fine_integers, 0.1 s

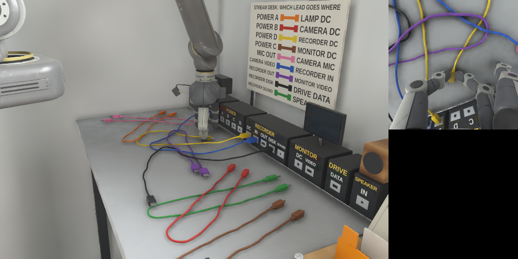R 594 -66 883, 1 1 -100, 74 67 1, 7, tips 0 -18 175, 30 98 176, 0 13 177, -30 94 176. Base. Camera -112 -824 1267, 62 71 -34, 75 -66 0
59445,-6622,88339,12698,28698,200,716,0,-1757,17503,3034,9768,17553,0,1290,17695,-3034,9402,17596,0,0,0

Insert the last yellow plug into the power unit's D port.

59377,-6622,89130,12711,28681,271,0,0,-214,16906,3034,9727,17573,0,-996,16612,-3034,9411,17588,-2,0,-3
